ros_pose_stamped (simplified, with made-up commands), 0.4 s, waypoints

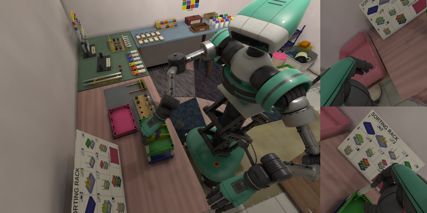R 602 110 226, 5 2 -100, 98 18 5, 21, tips 15 22 124, 15 73 124, 7 43 74, -10 40 66, -21 39 60. L 423 418 237, 0 -1 -100, -100 1 0, 96, tips 15 12 123, 21 -106 124, 4 -106 125, -13 -107 122, -28 -104 102. Base. Camera 668 486 907, -20 -62 -76, -94 35 -4
right_pose: {position: {x: 0.6020, y: 0.1105, z: 0.2259}, orientation: {x: 0.641, y: 0.767, z: 0.023, w: 0.012}}
right_gripper: {position: 0.0212}
right_thumb: {thumb_x: 0.0152, thumb_y: 0.0217, thumb_z: 0.1242}
right_index: {index_x: 0.0149, index_y: 0.0725, index_z: 0.1242}
right_middle: {middle_x: 0.0066, middle_y: 0.0432, middle_z: 0.0739}
right_ring: {ring_x: -0.0097, ring_y: 0.0400, ring_z: 0.0657}
right_little: {little_x: -0.0215, little_y: 0.0391, little_z: 0.0596}
left_pose: {position: {x: 0.4227, y: 0.4180, z: 0.2370}, orientation: {x: 0.705, y: -0.709, z: 0.002, w: 0.002}}
left_gripper: {position: 0.0960}
left_thumb: {thumb_x: 0.0150, thumb_y: 0.0120, thumb_z: 0.1231}
left_index: {index_x: 0.0211, index_y: -0.1057, index_z: 0.1242}
left_middle: {middle_x: 0.0040, middle_y: -0.1062, middle_z: 0.1253}
left_ring: {ring_x: -0.0125, ring_y: -0.1069, ring_z: 0.1215}
left_little: {little_x: -0.0281, little_y: -0.1044, little_z: 0.1022}
base: {forward: 0.0000, left: 0.0000, turn_left: 0.000}

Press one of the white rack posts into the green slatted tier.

right_pose: {position: {x: 0.6031, y: 0.1079, z: 0.2119}, orientation: {x: 0.642, y: 0.766, z: 0.002, w: 0.002}}
right_gripper: {position: 0.0240}
right_thumb: {thumb_x: 0.0152, thumb_y: 0.0197, thumb_z: 0.1242}
right_index: {index_x: 0.0148, index_y: 0.0745, index_z: 0.1259}
right_middle: {middle_x: 0.0065, middle_y: 0.0432, middle_z: 0.0733}
right_ring: {ring_x: -0.0097, ring_y: 0.0397, ring_z: 0.0652}
right_little: {little_x: -0.0213, little_y: 0.0391, little_z: 0.0590}
left_pose: {position: {x: 0.4255, y: 0.4184, z: 0.2351}, orientation: {x: 0.708, y: -0.706, z: 0.000, w: 0.000}}
base: {forward: 0.0001, left: -0.0002, turn_left: 0.000}
